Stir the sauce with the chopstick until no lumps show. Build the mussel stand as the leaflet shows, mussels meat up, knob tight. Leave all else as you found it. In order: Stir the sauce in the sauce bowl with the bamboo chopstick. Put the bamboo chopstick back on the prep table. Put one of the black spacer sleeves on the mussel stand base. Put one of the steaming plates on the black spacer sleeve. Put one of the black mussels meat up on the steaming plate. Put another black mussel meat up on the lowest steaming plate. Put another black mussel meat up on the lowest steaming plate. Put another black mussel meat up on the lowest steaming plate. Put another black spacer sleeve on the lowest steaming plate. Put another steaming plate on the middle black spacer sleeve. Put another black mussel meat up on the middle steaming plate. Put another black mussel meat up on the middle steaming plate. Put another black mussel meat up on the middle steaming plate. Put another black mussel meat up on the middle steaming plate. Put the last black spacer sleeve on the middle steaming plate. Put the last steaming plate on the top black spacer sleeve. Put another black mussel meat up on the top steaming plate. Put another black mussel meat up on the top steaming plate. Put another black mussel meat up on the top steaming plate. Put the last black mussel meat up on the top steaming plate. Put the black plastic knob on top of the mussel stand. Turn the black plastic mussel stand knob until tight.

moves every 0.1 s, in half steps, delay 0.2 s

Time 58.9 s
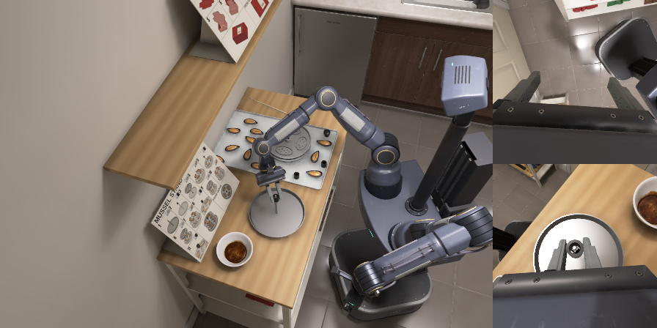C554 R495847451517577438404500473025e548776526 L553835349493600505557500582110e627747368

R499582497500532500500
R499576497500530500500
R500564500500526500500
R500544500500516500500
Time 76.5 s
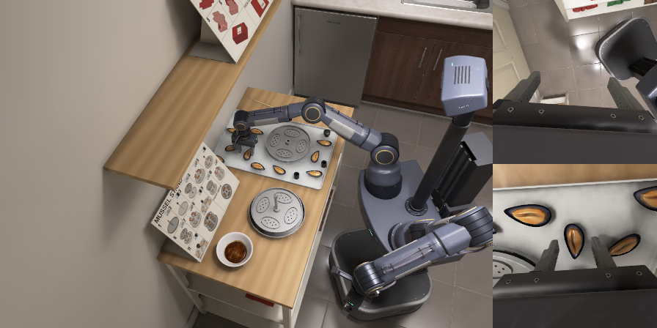C554 R462869533500600500405500532052e538792526 L554835349493600505557500582110e627747368

R501522498
R503510499
R502502501
hold
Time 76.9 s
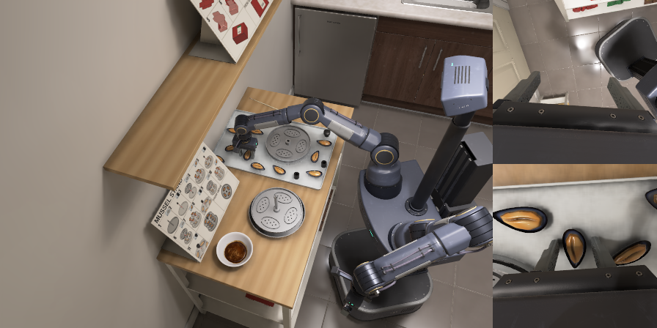C554 R462875533500600500405500532052e537795527 L553835349493600505557500582110e627747368

R503498499500500500481
hold
hold
hold
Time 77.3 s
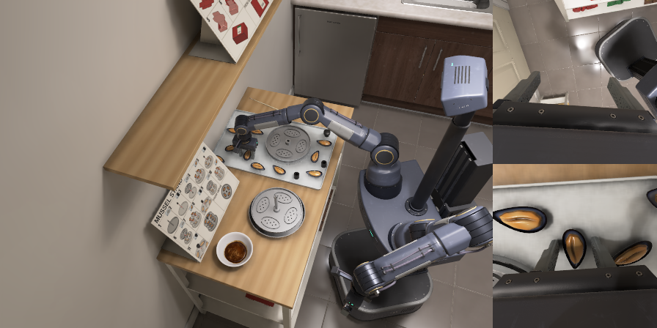C554 R462875533500600500405500532052e537795527 L554835349493600505557500582110e627747368

hold
hold
R502496501500500500496
R502492501
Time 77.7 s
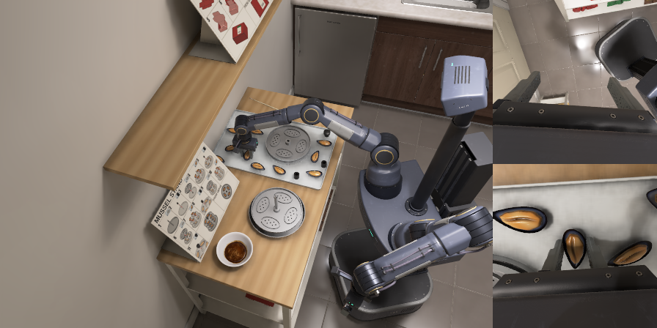C554 R462875533500600500405500532036e537795527 L554835349493600505557500582110e627747368

R503484499
R501472498
R501466498
R503470499
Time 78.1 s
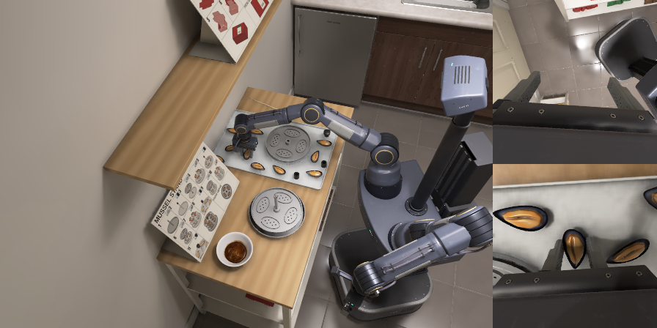C554 R462873533500600500405500532036e538794527 L553835349493600505557500582110e627747368

R502478501
hold
hold
R503498499
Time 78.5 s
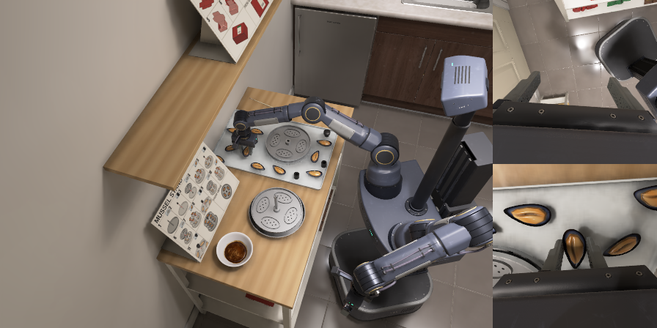C554 R462868533500600500405500532036e538792526 L554835349493600505557500582110e627747368

hold
hold
R505492494
R509484482500502500500
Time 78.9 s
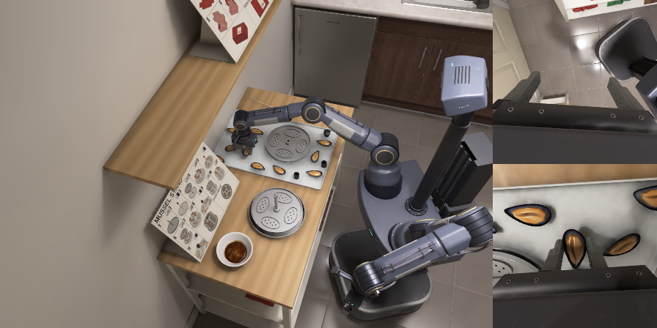C554 R462868533500600500405500532036e538792526 L554835349493600505557500582110e627747368

R514480458500504500500
R522480435500504500500
R526484417500504500500
R530486408500504500500
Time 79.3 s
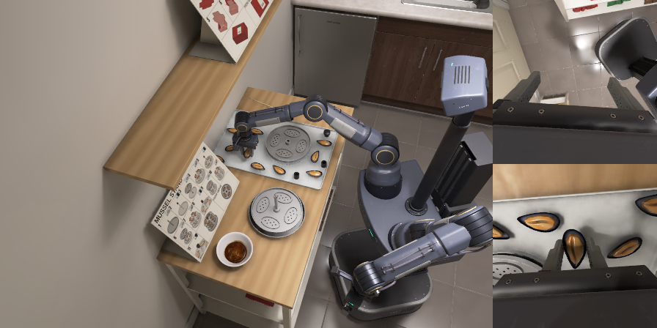C554 R464865527500600500406500534036e540788525 L554835349493600505557500582110e627747368

R532490404500504500500
R532490404500504500500
R530490403500504500500e507478472
R530490403500504500500e506482470
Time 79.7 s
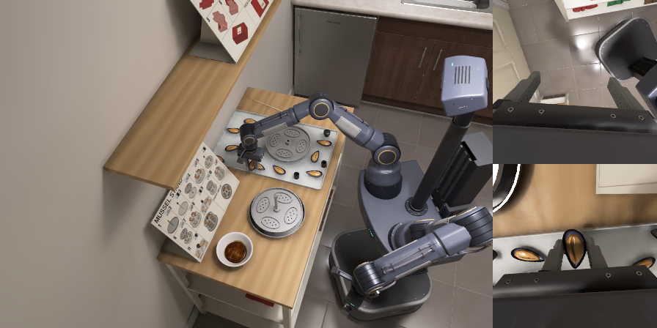C554 R470863507500600500407500537036e543779519 L554835349493600505557500582110e627746368

R530492403498506499500
R529492403
R522496402500504500500
R517502403500504500500
